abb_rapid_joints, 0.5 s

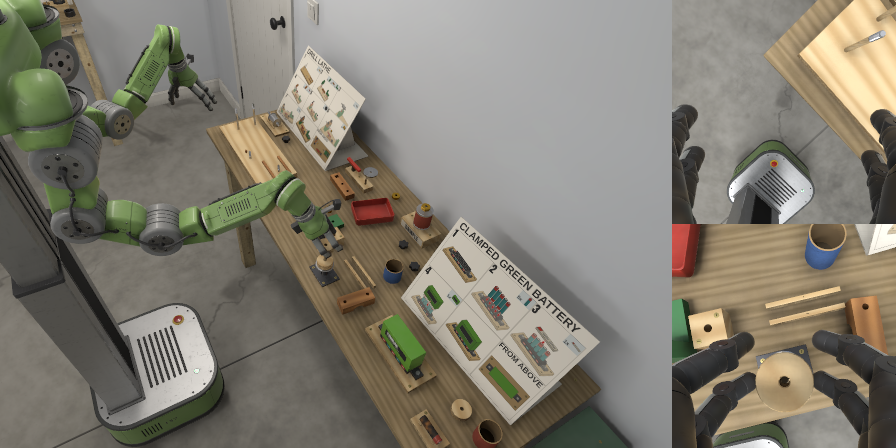R joints 15 -11 59 63 33 -100 117, 596 -331 144, 46 -9 -88, -20 -98 0, 43, tips 19 -30 146, 18 29 146, -18 30 147, -18 -30 147. L joints 33 -15 66 72 124 143 -133, 450 434 187, 17 11 -98, 72 -70 5, 126, tips 18 74 147, 18 -74 147, -18 -74 147, -18 74 147. Torso joints 817. Base. Camera 176 -1041 1113, 35 58 -74, 88 -48 4
T_ROB_R: MoveAbsJ [15.4,-11.1,58.7,63.3,32.6,-99.7,116.8], vmax, fine, tool0;
T_ROB_R: g_MoveTo 43.1;
T_ROB_R: Set_thumb [18.5,-29.7,146.3];
T_ROB_R: Set_index [18.4,29.4,146.5];
T_ROB_R: Set_middle [-18.4,30.2,146.6];
T_ROB_R: Set_ring [-18.4,-30.0,147.0];
T_ROB_L: MoveAbsJ [32.8,-15.2,65.8,71.5,124.2,142.6,-132.7], vmax, fine, tool0;
T_ROB_L: g_MoveTo 126.1;
T_ROB_L: Set_thumb [18.4,74.0,146.6];
T_ROB_L: Set_index [18.4,-74.1,146.5];
T_ROB_L: Set_middle [-18.4,-74.1,146.5];
T_ROB_L: Set_ring [-18.4,74.1,146.5];
Set_torso [817.2];
Set_base [0.0,0.0,0.0];

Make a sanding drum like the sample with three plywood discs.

T_ROB_R: MoveAbsJ [15.4,-10.7,53.1,61.8,28.9,-90.9,112.9], vmax, fine, tool0;
T_ROB_R: g_MoveTo 44.5;
T_ROB_R: Set_thumb [18.5,-31.3,146.3];
T_ROB_R: Set_index [18.4,30.9,146.5];
T_ROB_R: Set_middle [-18.4,25.1,145.6];
T_ROB_R: Set_ring [-18.4,-25.4,145.3];
Set_base [0.0,-0.1,0.0];
